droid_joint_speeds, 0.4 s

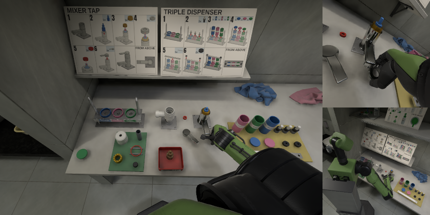R joints -24 38 99 -55 70, 332 -439 26, -1 0 -100, 68 -73 0, 41, tips 15 19 124, 25 76 125, 7 75 125, -10 40 60. Torso joints 880. Base. Head -25 53. Camera 117 -32 787, 55 -25 -80, -42 -91 0

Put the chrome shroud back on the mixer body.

[0.00, 0.07, 0.21, -0.37, 0.27, 0.72, -0.005, -0.040, 0.025, 0.003, 0.023, 0.010, 0.000, 0.021, 0.011, 0.000, 0.002, -0.004, 0.000, 0.000, 0.000, 0.000, 0.00, 0.00]
